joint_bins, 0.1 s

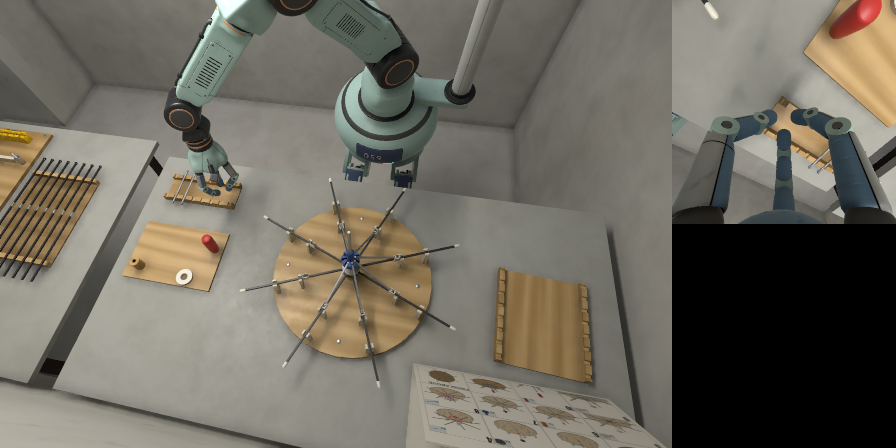R joints 54 28 101 24 45 12, 306 -394 104, 14 6 -99, 12 -99 -4, 19, tips 0 -18 146, 15 9 147, -15 9 146. Torso joints 203. Base. Camera 793 63 929, -46 -14 -88, -20 98 -5

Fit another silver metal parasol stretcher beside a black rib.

133 139 110 119 136 135 34 128 128 128 128 128 128 128 128 128 128 128 128 128
